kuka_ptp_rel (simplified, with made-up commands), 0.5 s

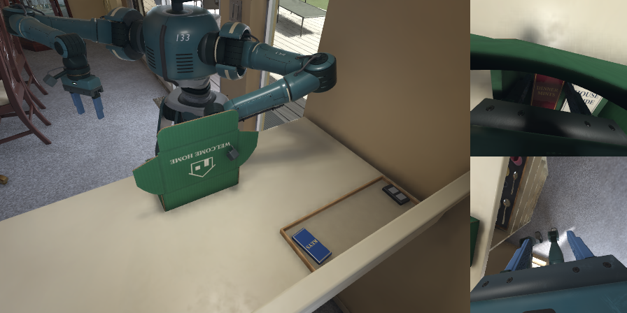R joints 109 53 -99 130 -82 85 -102, 355 -174 143, 9 2 -100, -3 -100 -3, 70. L joints 110 64 -126 127 -96 65 -71, 363 252 22, 6 -6 -100, 74 -67 9, 67. Torso joints 397. Base. Camera 930 511 646, -71 -23 -66, -33 94 3

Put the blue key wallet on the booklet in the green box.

L: PTP_REL {A1 7.63, A2 2.26, A3 5.97, A4 2.25, A5 9.66, A6 9.25, A7 -1.65}
L: GRIP(67.6)
